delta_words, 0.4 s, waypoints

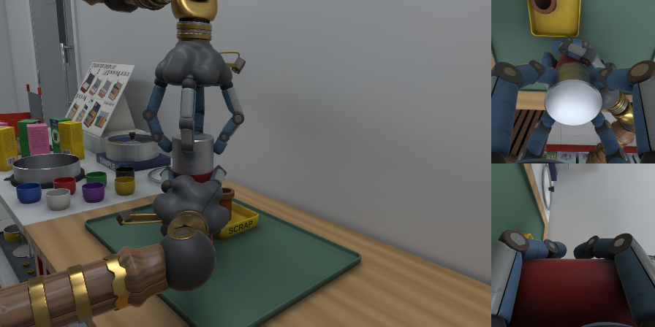R -95 256 721, -9 -1 100, 69 -72 6, 28, tips 0 -26 173, 18 -4 170, -5 22 171, -19 3 172. L -91 153 664, -1 100 -1, 100 1 0, 71, tips 0 45 178, 45 0 178, 0 -45 178, -46 0 179. Camera 370, 1 27 96, 100 -4 0

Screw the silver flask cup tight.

R near 3 tipaway 0 open 17t500487502i517504504m504514504r483497502 L up 8 ccw 1 open 13t500510500i510500500m500491500r491499500
